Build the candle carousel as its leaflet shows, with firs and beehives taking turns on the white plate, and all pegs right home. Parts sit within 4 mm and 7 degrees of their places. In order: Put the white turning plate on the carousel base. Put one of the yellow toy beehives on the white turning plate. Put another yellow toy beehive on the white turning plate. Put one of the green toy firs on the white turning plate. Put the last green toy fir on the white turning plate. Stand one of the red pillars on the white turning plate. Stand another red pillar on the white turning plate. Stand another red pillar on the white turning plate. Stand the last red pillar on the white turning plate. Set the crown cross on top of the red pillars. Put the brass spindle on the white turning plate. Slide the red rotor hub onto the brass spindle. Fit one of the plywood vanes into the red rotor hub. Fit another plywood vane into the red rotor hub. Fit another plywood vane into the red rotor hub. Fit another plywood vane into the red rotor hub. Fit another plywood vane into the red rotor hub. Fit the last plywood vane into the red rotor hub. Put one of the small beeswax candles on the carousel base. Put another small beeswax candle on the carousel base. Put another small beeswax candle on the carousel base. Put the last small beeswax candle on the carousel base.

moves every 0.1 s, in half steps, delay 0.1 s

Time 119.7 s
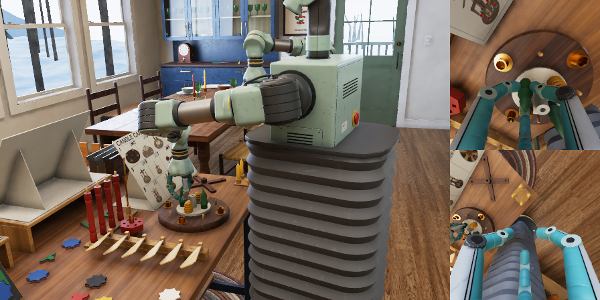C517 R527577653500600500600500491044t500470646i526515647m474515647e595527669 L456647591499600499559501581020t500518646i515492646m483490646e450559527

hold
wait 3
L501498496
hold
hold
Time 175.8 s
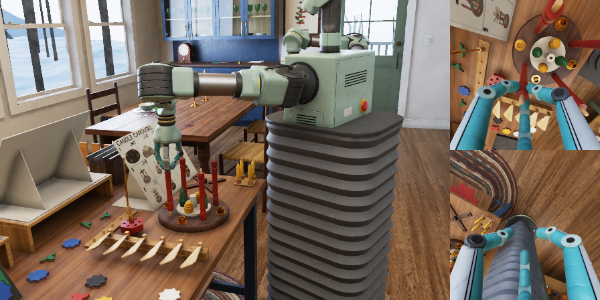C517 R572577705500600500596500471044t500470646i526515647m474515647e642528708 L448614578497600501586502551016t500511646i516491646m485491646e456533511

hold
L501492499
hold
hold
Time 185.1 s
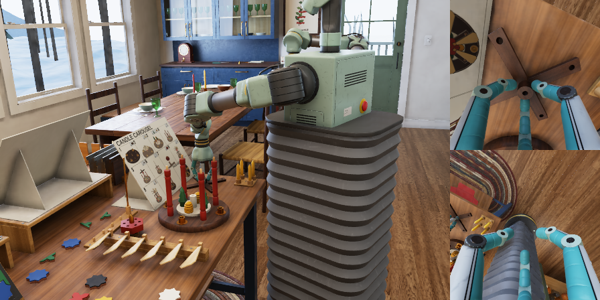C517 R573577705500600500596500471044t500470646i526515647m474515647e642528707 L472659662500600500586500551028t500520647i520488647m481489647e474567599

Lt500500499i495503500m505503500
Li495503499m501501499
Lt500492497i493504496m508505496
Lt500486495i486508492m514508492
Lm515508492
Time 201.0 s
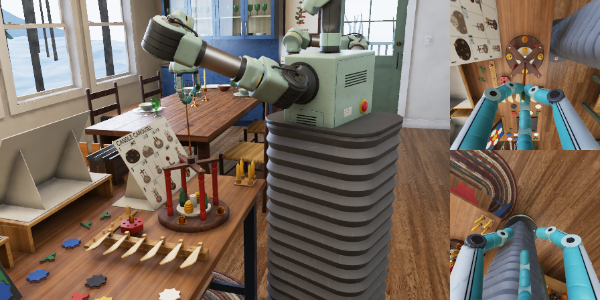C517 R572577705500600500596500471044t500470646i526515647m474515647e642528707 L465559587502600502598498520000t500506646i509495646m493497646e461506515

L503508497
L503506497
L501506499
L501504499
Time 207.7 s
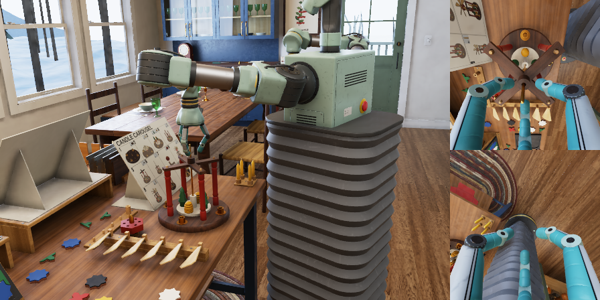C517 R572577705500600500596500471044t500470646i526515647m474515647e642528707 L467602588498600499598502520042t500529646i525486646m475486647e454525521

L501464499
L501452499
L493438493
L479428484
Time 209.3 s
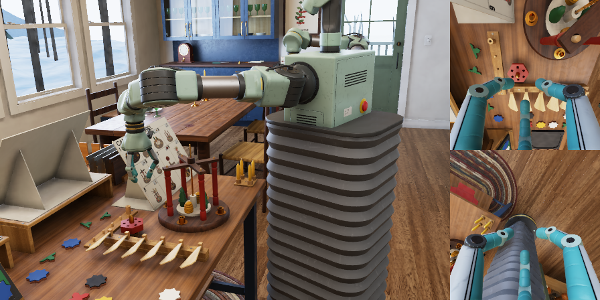C517 R572577705500600500596500471044t500470646i526515647m474515647e642528707 L424618563500600500598500520042t500529646i525486646m475486647e458535504

L458612471
L475602483
L489580491
L496562496
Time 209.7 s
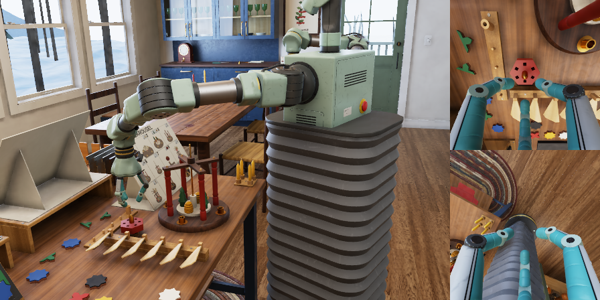C517 R572577705500600500596500471044t500470646i526515647m474515647e642528707 L417636558500600500598500519042t500529646i525486646m475486647e456543508

L500538497
hold
hold
hold
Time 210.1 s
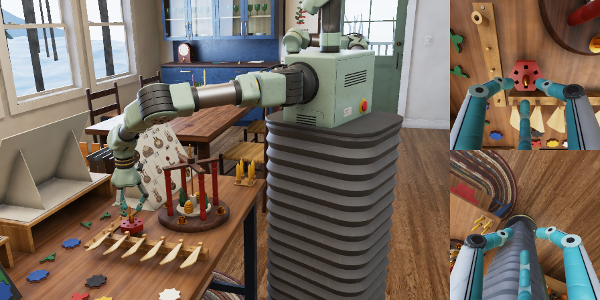C517 R572577705500600500596500471044t500470646i526515647m474515647e642528707 L416643558500600500598501520042t500529646i525486646m475486647e455547511

L503498500
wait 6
L503496500
hold
hold
L504508501t500496500i496502500m504502500
L507518502500502497500
L507532502t500496500m504502500
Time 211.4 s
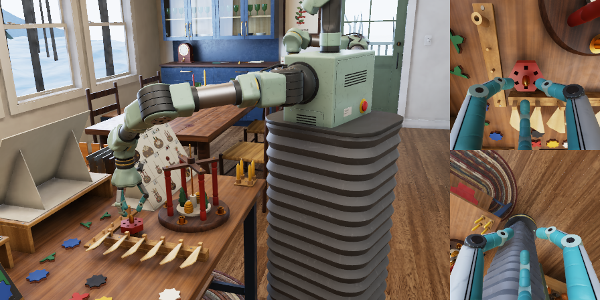C517 R572577705500600500596500471044t500470646i526515647m474515647e642528707 L417643558499600500598501520041t500528646i525486646m476486647e455547511

L506536503t500496500i496502500m504503500
L504534501500500500500t500496500m504503500
L503526500t500496500i496502500m504503500
L503516497t500496500i496502500m505502500
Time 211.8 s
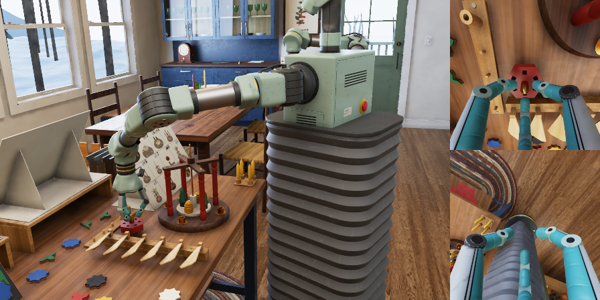C517 R572577705500600500596500471044t500470646i526515647m474515647e642528707 L417649559501600500598499519029t500522646i520488646m481489647e454550513

Lt500496500i496502500m505502500
L503500500t500496500i496502500m505502500
Lt500496500i496502500m505503500
Lt500496500i496502500m505503500
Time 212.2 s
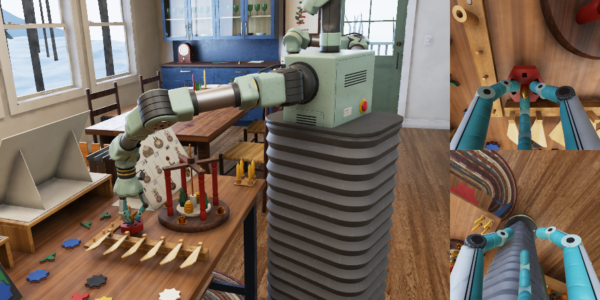C517 R572577705500600500596500471044t500470646i526515647m474515647e642528707 L417651558500600500598500519019t500517646i516491646m486492647e454551514

Lt500496500i496503500m505503499
Lt500500501i496503500m500500499
Lt500496498i494504497m508505496
Lt500490494i488507492m515509491
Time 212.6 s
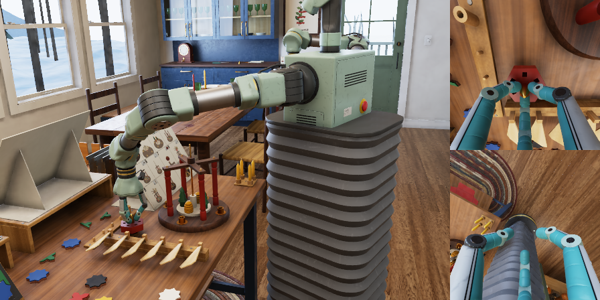C517 R572577705500600500596500471044t500470646i526515647m474515647e642528707 L417651559500600500598500519013t500515647i513492647m488493647e454551514

Lt500489494i488507492
Lt500490495
hold
L503490500
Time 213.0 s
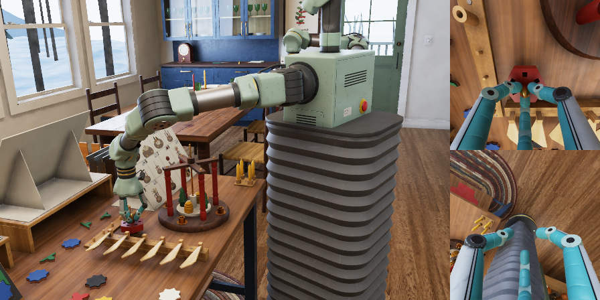C517 R572577705500600500596500471044t500470646i526515647m474515647e642528707 L417651558500600500598500519011t500514646i512493646m489494647e454551514

L503476500
L503460500
L501444499
L504426499
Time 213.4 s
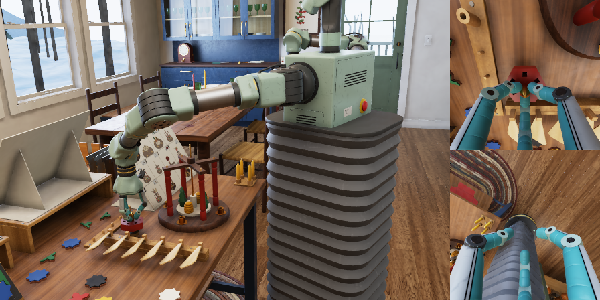C517 R572577705500600500596500471044t500470646i526515647m474515647e642528707 L417649559500600500598500519011t500514646i512493646m489494647e454550513

L506408500t500489495i486507492m515509491
L513388502t500488493i484508490m517510489
L523374506t500486493i483509489m518511488
L538368513
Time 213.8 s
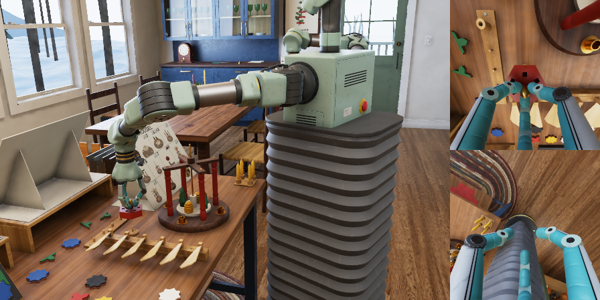C517 R572577705500600500596500471044t500470646i526515647m474515647e642528707 L418636559500600500598500519011t500514646i512493646m490494646e456544509

L553368521
L570376527
L583384531
L593392536e510460487
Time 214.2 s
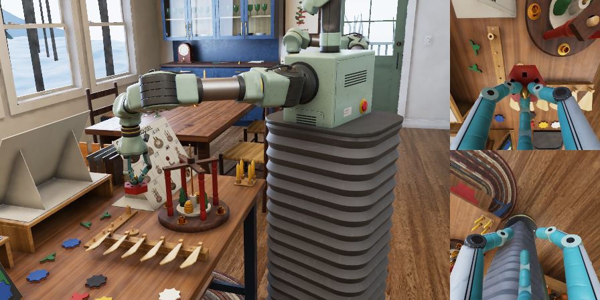C517 R572577705500600500596500471044t500470646i526515647m474515647e642528707 L425615562500600500598500519010t500513646i512493646m490494646e459537502

L598398539e506460497
L602402540e503458506
L604404539
L601406539
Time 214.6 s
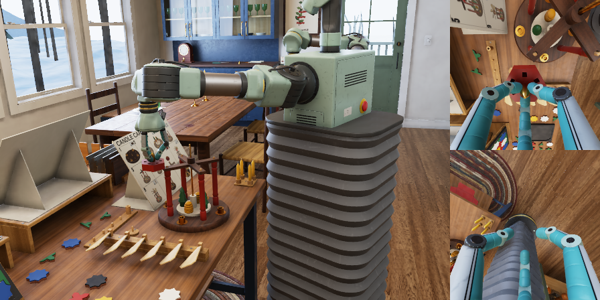C517 R572577705500600500596500471044t500470646i526515647m474515647e642528708 L439599567500600500598500519010t500513646i512493646m490494646e461531500

L598410536
L588420534
L580434528
L560460522
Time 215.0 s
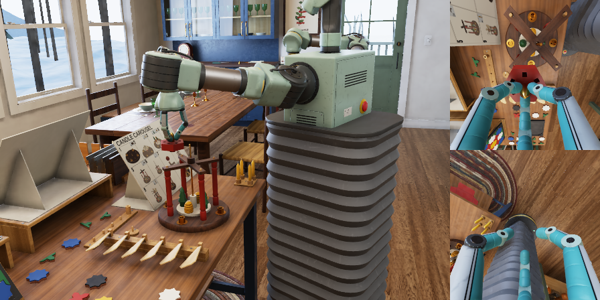C517 R572577705500600500596500471044t500470646i526515647m474515647e642528707 L455584573500600500598500519010t500513646i512493646m490494646e460524503

L542490515
L523510506
L510512502501500499500
L504506499
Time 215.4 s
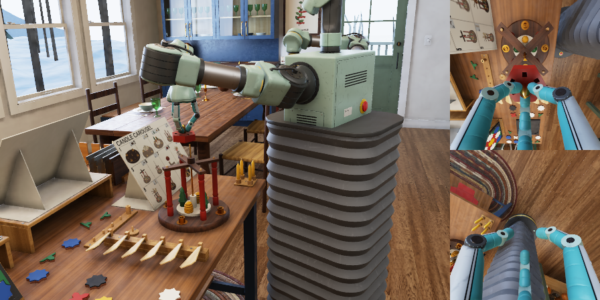C517 R572577705500600500596500471044t500470646i526515647m474515647e642528708 L463581577500600499598500519010t500513646i512493646m490494646e460521506

L503500497501500499500
hold
hold
hold
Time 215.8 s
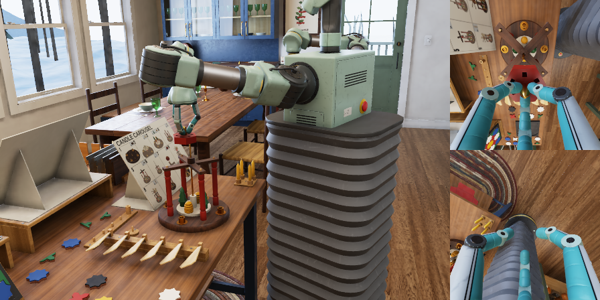C517 R572577705500600500596500471044t500470646i526515647m474515647e642528707 L463582577501600500598499519010t500513646i512493646m490494646e459522506

hold
hold
hold
L499498499
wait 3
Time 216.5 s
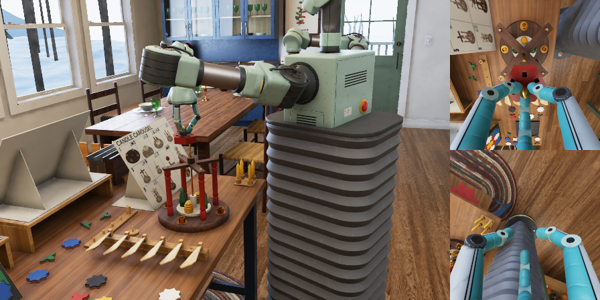C517 R572577705500600500596500471044t500470646i526515647m474515647e642528708 L463582577501600500598499519010t500513646i512493646m490494646e459522506

hold
L507498513
L511498528
L513498546
L516500554499500499500
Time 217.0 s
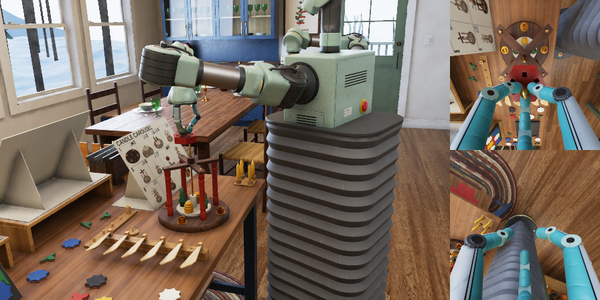C517 R572577705500600500596500471044t500470646i526515647m474515647e642528708 L464582578501600500598499519010t500513646i512493646m490494646e459522508

L515502550
L512504538
L508502520501500499500
hold
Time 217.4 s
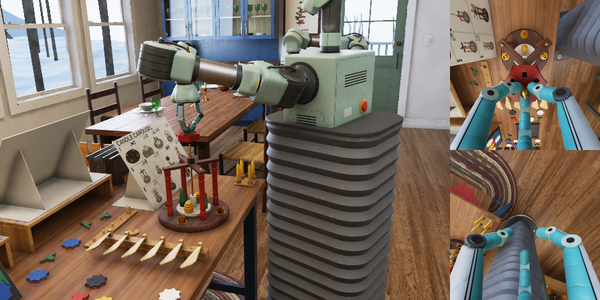C517 R572577705500600500596500471044t500470646i526515647m474515647e642528708 L466583586501600499598499519010t500513646i512493646m490494646e456520517

hold
hold
hold
L501498499
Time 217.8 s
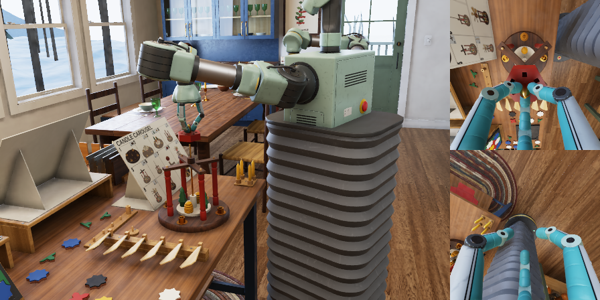C517 R572577705500600500596500471044t500470646i526515647m474515647e642528707 L466583587502600500598498519010t500513646i512493646m490494646e456520518

L501500499
L501502499
L503504497
L503508497
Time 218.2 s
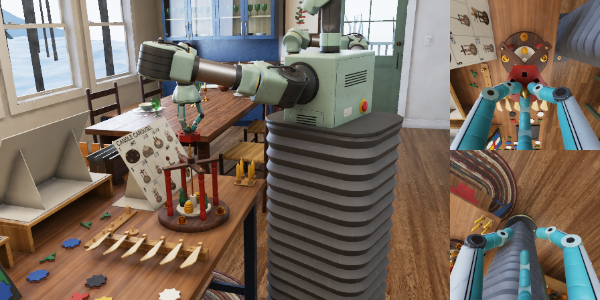C517 R572577705500600500596500471044t500470646i526515647m474515647e642528707 L466583588502600500598498519010t500513646i512493646m490494646e456520518

L501508496
L500508497
L501506499
L501504499t500486492i484509490
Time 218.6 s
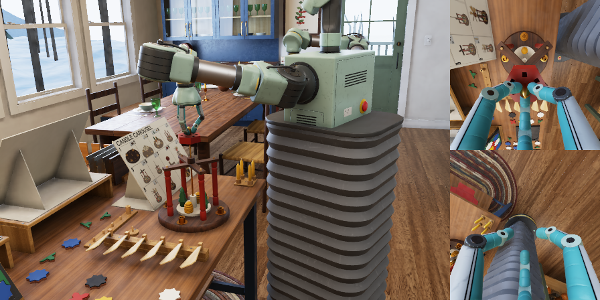C517 R572577705500600500596500471044t500470646i526515647m474515647e642528707 L466585587502600500598498519010t500513646i512493646m490494646e456521518

L501506499
L501508499
L503510497
L503512497
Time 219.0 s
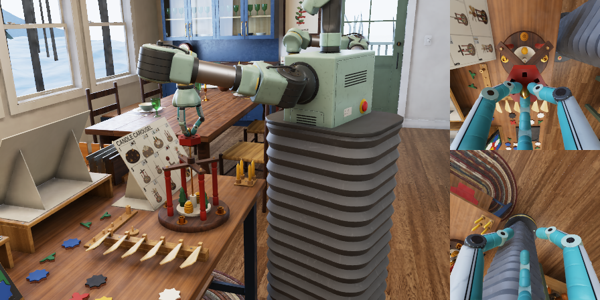C517 R572577705500600500596500471044t500470646i526515647m474515647e642528707 L466586588502600500598498519010t500513646i512493646m490494646e455521518

L503512497
L500512497
L500512497
L501512499
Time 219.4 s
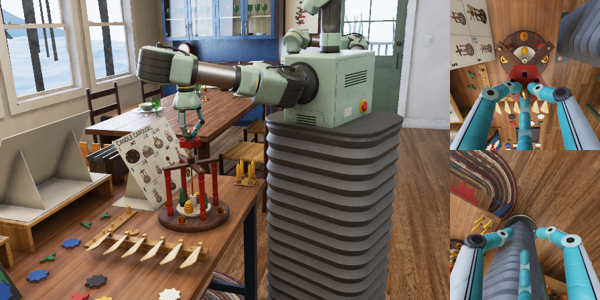C517 R572577705500600500596500471044t500470646i526515647m474515647e642528707 L466589587502600500598498519010t500513646i512493646m490494646e455523518

L501512499
L501512499
L501510499
hold
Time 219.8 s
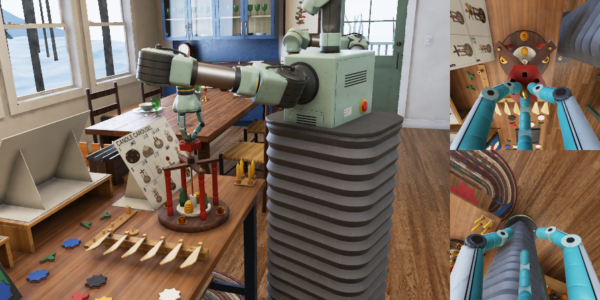C517 R572577705500600500596500471044t500470646i526515647m474515647e642528707 L466591588502600500598498519010t500513645i512493646m490494646e455524518

L503496497
hold
hold
L500498497
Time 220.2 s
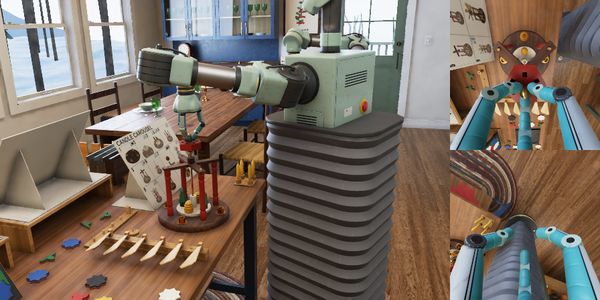C517 R573577705500600500596500471044t500470646i526515647m474515647e642528708 L466591588502600500598498519010t500513645i512493646m490494646e455524518

hold
hold
Lt500505499i504498500m496498500
Lt500507501
Lt500514504
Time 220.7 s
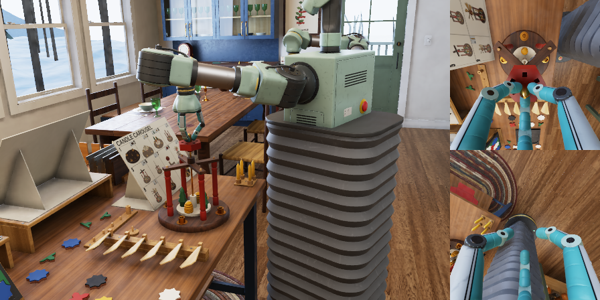C517 R572577705500600500596500471044t500470646i526515647m474515647e642528708 L466591587502600500598498519011t500514645i512493646m489494646e455524518

Lt500514503i504497499m496497499
Lt500514503i505497500m496497499
Lt500514502i504497501m495497500
Lt500514501m496497501
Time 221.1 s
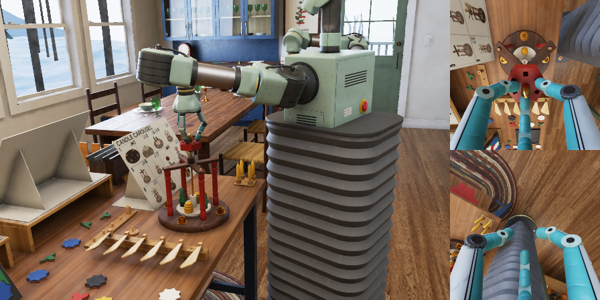C517 R572577705500600500596500471044t500470646i526515647m474515647e642528707 L466591587502600500598498519030t500530649i517490645m485491645e455524518

Lt500514501
Lt500514500
Lt500514500
Lt500514499
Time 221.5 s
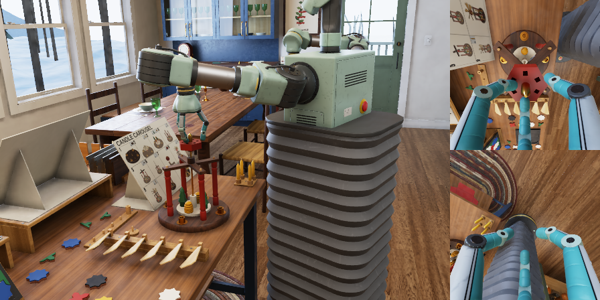C517 R572577705500600500596500471044t500470646i526515647m474515647e642528707 L466591587502600500598498519046t500548650i520488646m481488646e455524518

Lt500514498
Lt500514497
Lt500514497
L501494499t500514496
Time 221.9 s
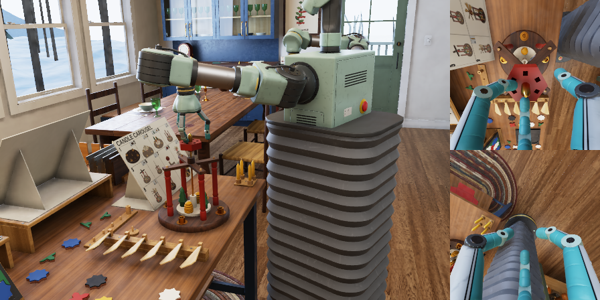C517 R572577705500600500596500471044t500470646i526515647m474515647e642528707 L466591587502600500598498519058t500565648i520488646m481488646e455524518

L501484499t500514495
L501472499t500514495
L501462499t500514494
L497450494t500513494
